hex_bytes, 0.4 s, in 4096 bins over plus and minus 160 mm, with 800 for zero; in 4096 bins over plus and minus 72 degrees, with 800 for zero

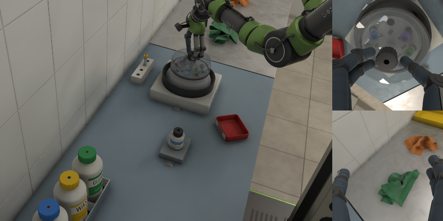R 405 614 1667, -37 54 76, 91 4 42, 126, tips 0 -75 146, 12 74 147, -12 74 147. L 188 791 1252, 4 99 -10, -37 11 92, 41, tips 0 30 146, 12 -28 146, -12 -28 146. Base. Camera 973, 7 65 75, 99 -11 0

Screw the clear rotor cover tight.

80080080080080080000080080080080080080080080080080080080080380180EBFF8007C17FF80083780180082C801800800800
